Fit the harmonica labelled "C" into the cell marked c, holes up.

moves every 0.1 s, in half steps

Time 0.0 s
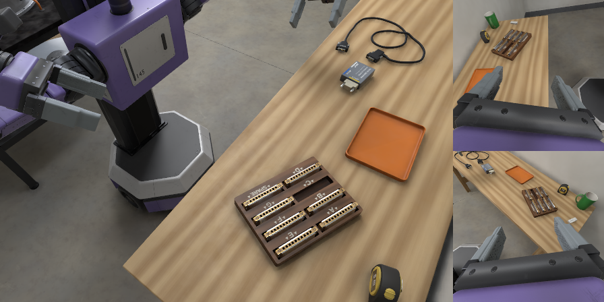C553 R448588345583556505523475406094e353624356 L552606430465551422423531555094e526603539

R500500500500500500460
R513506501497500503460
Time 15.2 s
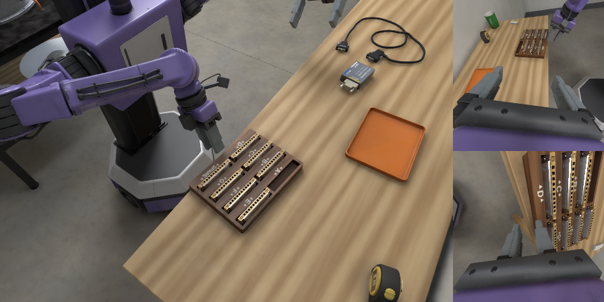C553 R491653371531591472567458438028e397599354 L553606430465551422423531555094e526603539

R509524490499500499500
R512516487
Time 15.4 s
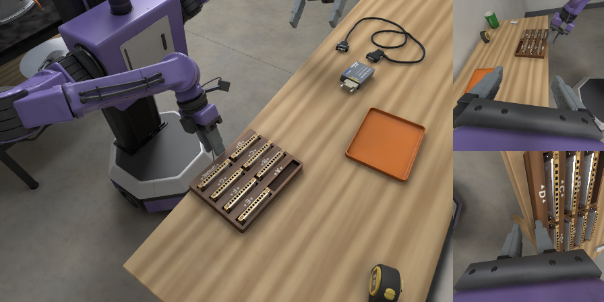C553 R491656370531591472567458438028e397600353 L553606430465551422423531555094e526603539

R515510487
R521508486500502500500 L500500500
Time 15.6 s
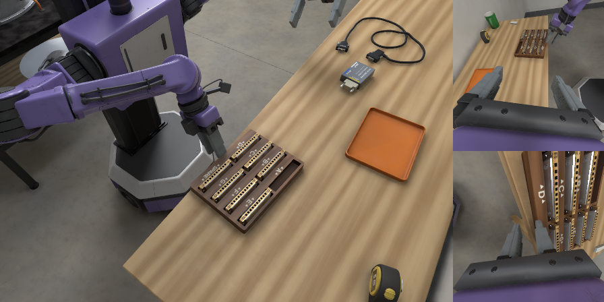C553 R492656370531590471566457438028e398600353 L552606430465551422423532555094e526603539

R526508486501504501500
R535506486501508501500
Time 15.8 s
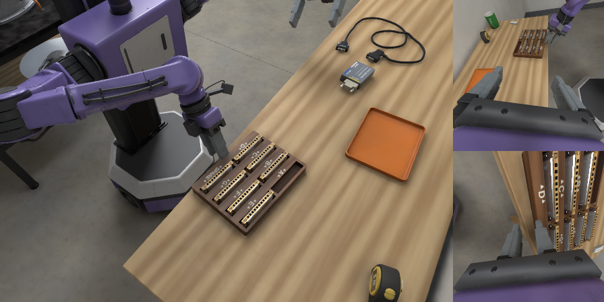C553 R494656368531590471566457438028e399600353 L552606430465551422423532555094e526603539

R547506481501512501500
R558506477501514501500
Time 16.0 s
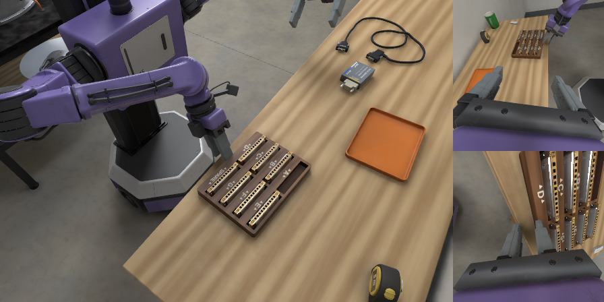C553 R497656367531590470564457436028e402600354 L552606430465551422423532555094e526603539

R565506473501518501500
R571506470500518500500
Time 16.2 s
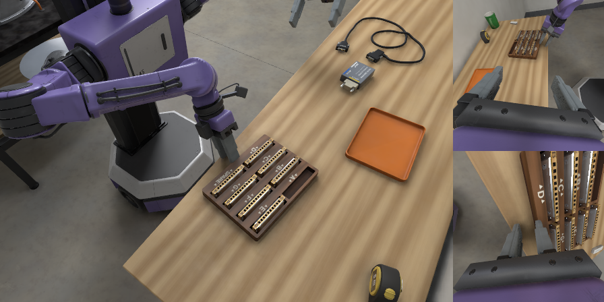C553 R500656366529591469562458434027e406599355 L552606430465551422423532555094e526603539

R573506467500518500500
R573506464500518500500
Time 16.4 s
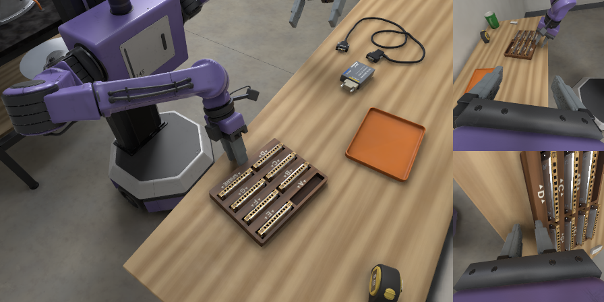C553 R505656364528591468559458431027e412599357 L552606430465551422423532555094e526603539

R573506461500518500500
R572506460500520500500
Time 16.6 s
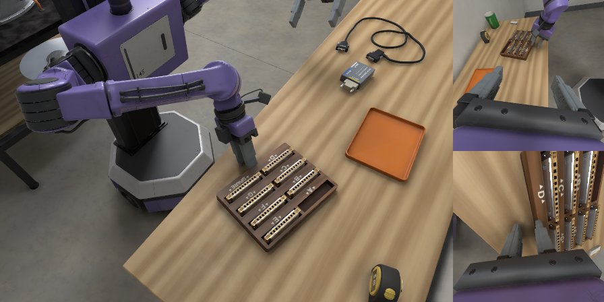C553 R511656361526591467555458428027e417599359 L552606430465551422423532555094e526603539

R570506458500520500500
R565506462500518500500
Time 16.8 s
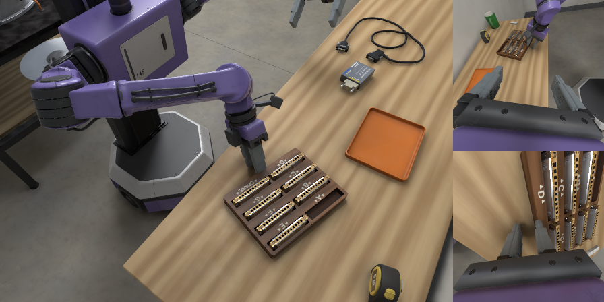C553 R517656357524591465550458425027e422600361 L552606430465551422423532555094e526603539

R555506466500514500500
R543506471500510500500
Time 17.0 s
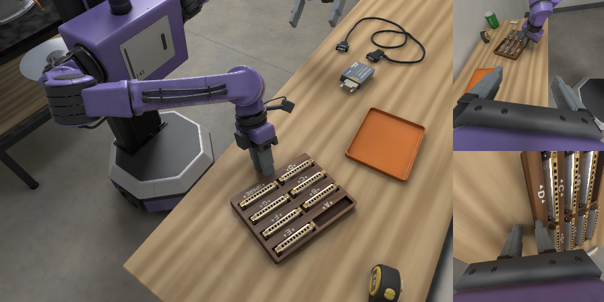C553 R522656355522591464547458423027e427601363 L552606430465551422423532555094e526603539

R531506477500508500500
hold
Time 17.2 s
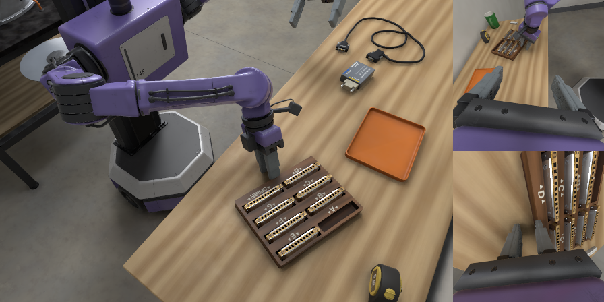C553 R525656353522591463545457422027e429602365 L552606430465551422423532555094e526603539

R511506491
hold
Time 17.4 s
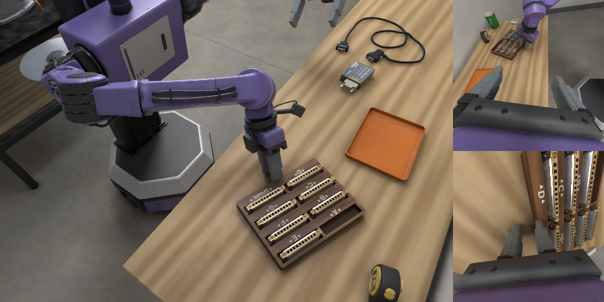C553 R526656352521590463544457421027e431602365 L552606430465551422423532555094e526603539

hold
hold
R494494500504500498500
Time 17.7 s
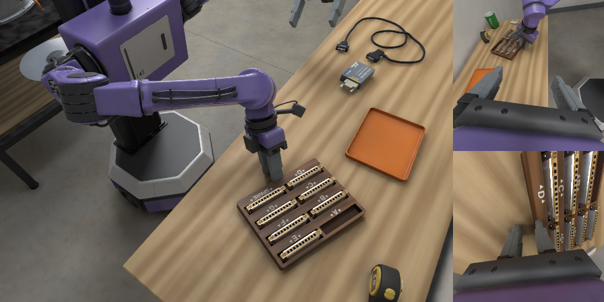C553 R526656352521590463544457421027e431602365 L552606430465551422423532555094e526603539

R485478508508498497500
R472454515514496491500
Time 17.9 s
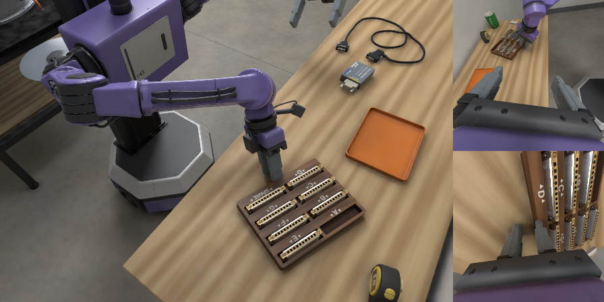C553 R526656352522591464544458421028e430602365 L552606430465551422423532555094e526603539

R459430525516494488500
R453416528519496485500
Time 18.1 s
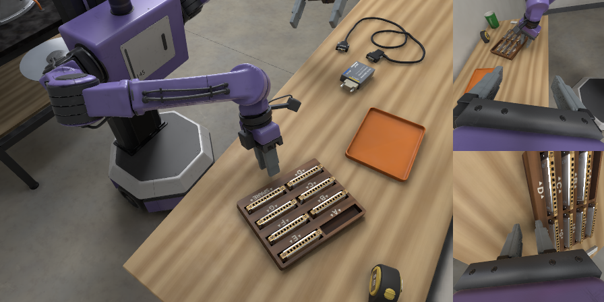C553 R523651354525591468544460420028e425600363 L553606430465551422423531555094e526603539

R452410529519496485500
R452410529518496486500
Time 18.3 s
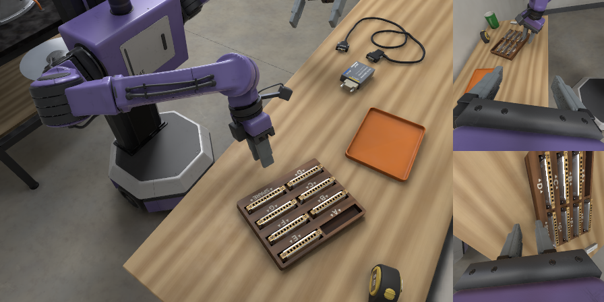C553 R519644356529592473543462418028e420598361 L552606430465551422423531555094e526603539

R453412528516496488500
R460424523514496491500
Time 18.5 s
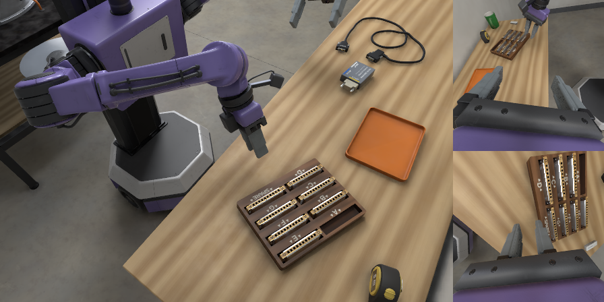C553 R515637358533592477543464417028e415597359 L552606430465551422423531555094e526603539

R470438518512496492500
R482462511
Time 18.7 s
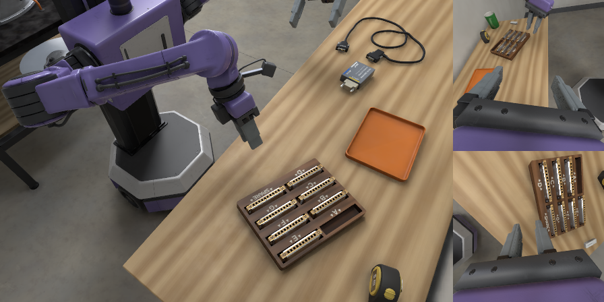C553 R513633360535591480543465416028e411596359 L552606430465551422423532555094e526603539

hold
hold
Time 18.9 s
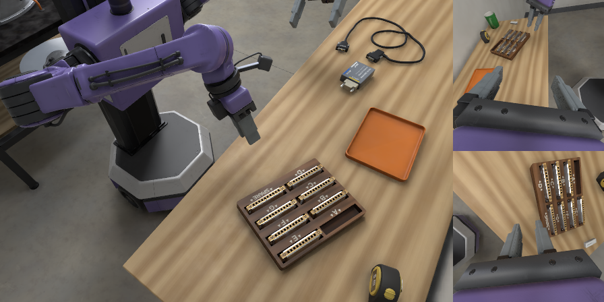C553 R512630361537591482543467416028e410595358 L552606430465551422423531555094e526603539

hold
hold
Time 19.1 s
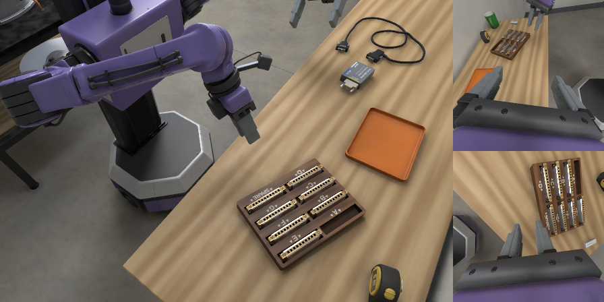C553 R512629361537591483543467416028e410595358 L552606430465551422423531555094e526603539

hold
hold
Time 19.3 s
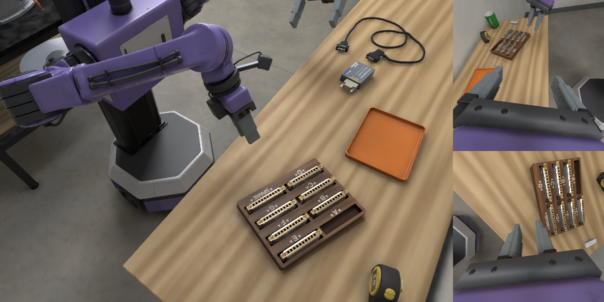C553 R512629361537591483543467416028e410595359 L552606430465551422423531555094e526603539

hold
hold
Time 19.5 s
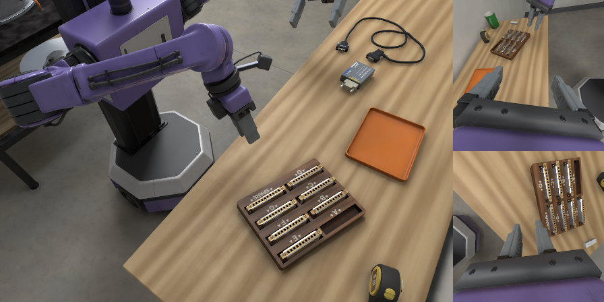C553 R512629361537591483543467416028e410595359 L552606430465551422423531555094e526603539

hold
hold
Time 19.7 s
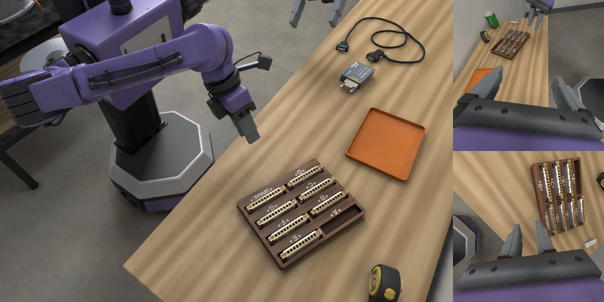C553 R512629361537591483543467416028e410595359 L552606430465551422423531555094e526603539

done
